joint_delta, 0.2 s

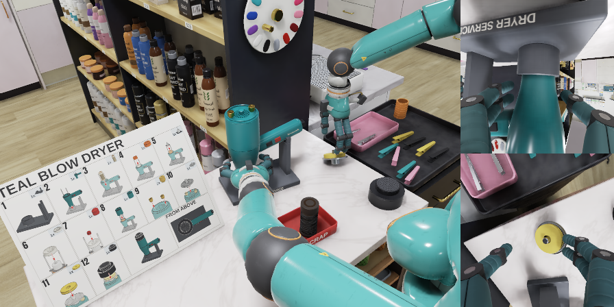R joints 81 97 -98 95 -78 59 58, 394 -522 69, 2 0 -100, -68 74 -1, 80, tips 0 -49 146, 12 48 147, -12 48 147. L joints 91 -3 -103 43 -40 -10 52, 571 -312 84, 50 -80 -34, 85 53 1, 74, tips 0 46 145, 12 -45 147, -12 -45 147. Torso joints 477. Base. Camera 197 410 735, 40 -69 -60, -89 -45 -8

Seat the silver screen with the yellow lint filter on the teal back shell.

R489484500462513495542501t500500500i500500500m500500500 L501501499502501499500501t500500500i500500500m500500500 B500500500
